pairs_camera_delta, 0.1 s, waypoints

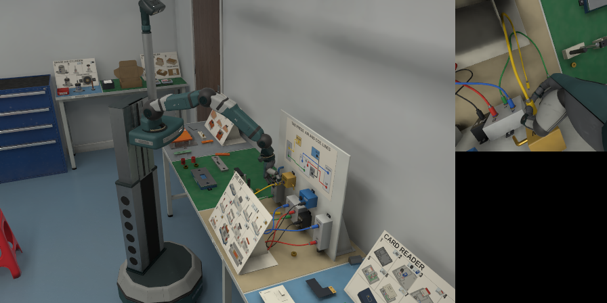R 255 171 1962, 61 77 -20, -36 49 79, 3, tips 18 34 106, 19 58 107, 6 46 62. Base. Camera 2063, 0 -90 -44

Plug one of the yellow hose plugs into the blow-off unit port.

position x=+3 y=+0 z=+1 rotation rx=+0.0 ry=+0.7 rz=+0.0 grip=-3 thumb thumb_x=+0 thumb_y=+10 thumb_z=-5 index index_x=+2 index_y=-10 index_z=-6 middle middle_x=+0 middle_y=-1 middle_z=+0
